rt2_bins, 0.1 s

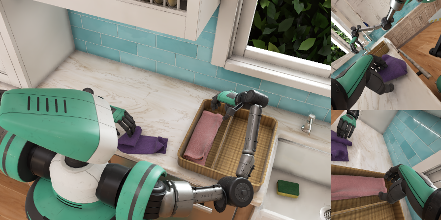R 563 -299 1064, 9 15 -99, 48 86 17, 44, tips 15 17 124, 21 77 125, 4 76 126, -12 77 121, -27 78 109. L 392 60 945, -4 -44 -90, 7 90 -44, 56, tips 15 -11 124, 21 -82 125, 4 -82 125, -13 -82 122, -27 -85 109. Base. Camera -384 -431 2030, 65 25 -72, 39 -92 2

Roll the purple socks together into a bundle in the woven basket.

0 128 128 128 128 128 128 137 128 128 128 128 128 128 128 128 128 128 128 128 128 128 128 128 127 127 128 128 128 135 128 127 128 128 129 128 128 129 128 128 129 128 128 129 128 128 128 128
